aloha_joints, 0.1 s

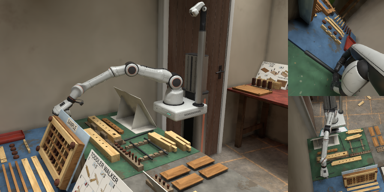R joints 20 66 49 4 30 -39, 885 -271 826, 2 -16 -99, 100 -1 3, 0, tips 24 52 154, 26 78 157, 9 64 88, -14 61 79, -31 59 72. Torso joints 523. Base. Camera 1351 1583 1595, -52 -81 -29, -84 54 0
[0.351, 1.150, 0.857, 0.071, 0.532, -0.680, 0.00, 0.024, 0.052, 0.154, 0.026, 0.078, 0.157, 0.009, 0.064, 0.088, -0.014, 0.061, 0.079, -0.031, 0.059, 0.072, 0.523, 0.000, 0.000, 0.000]

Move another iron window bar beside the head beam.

[0.351, 1.153, 0.850, 0.064, 0.540, -0.678, 0.00, 0.025, 0.061, 0.151, 0.027, 0.070, 0.152, 0.009, 0.064, 0.088, -0.014, 0.061, 0.078, -0.030, 0.059, 0.072, 0.524, 0.000, 0.000, 0.000]
